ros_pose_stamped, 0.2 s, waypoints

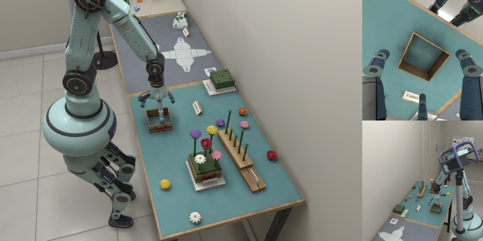R 296 -1 946, 0 0 -100, -20 98 0, 142, tips 0 -82 147, 71 41 147, -71 41 147. Base. Camera 410 -1032 1944, -1 69 -72, 100 1 -1
pose: {position: {x: 0.2955, y: -0.0014, z: 0.9458}, orientation: {x: -0.103, y: 0.995, z: 0.000, w: 0.000}}
gripper: {position: 0.1421}
thumb: {thumb_x: 0.0000, thumb_y: -0.0818, thumb_z: 0.1467}
index: {index_x: 0.0708, index_y: 0.0408, index_z: 0.1467}
middle: {middle_x: -0.0708, middle_y: 0.0408, middle_z: 0.1467}
base: {forward: 0.0000, left: 0.0000, turn_left: 0.000}

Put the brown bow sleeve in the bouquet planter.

pose: {position: {x: 0.2895, y: 0.0006, z: 0.9298}, orientation: {x: -0.107, y: 0.994, z: 0.000, w: 0.000}}
index: {index_x: 0.0707, index_y: 0.0407, index_z: 0.1468}
middle: {middle_x: -0.0707, middle_y: 0.0407, middle_z: 0.1468}
base: {forward: -0.0001, left: -0.0001, turn_left: 0.000}
